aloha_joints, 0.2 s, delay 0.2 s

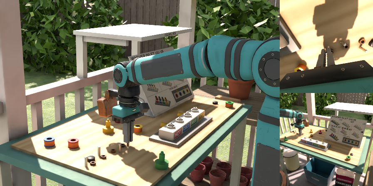R joints -8 -5 113 0 73 -12, 585 71 40, -1 0 -100, -34 94 0, 6. Base. Camera -384 609 517, 83 -49 -27, -51 -86 2
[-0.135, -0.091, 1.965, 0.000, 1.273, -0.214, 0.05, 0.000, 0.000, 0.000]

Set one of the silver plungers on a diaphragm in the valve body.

[-0.111, -0.101, 1.905, 0.000, 1.343, -0.239, 0.03, 0.000, 0.000, 0.000]
